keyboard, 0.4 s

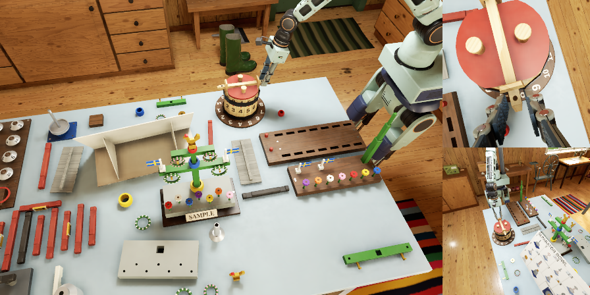R 185 960 1054, -25 97 -5, -18 0 98, 28. Base. Camera 1108, 0 81 58, 100 0 0

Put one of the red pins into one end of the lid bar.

> r3
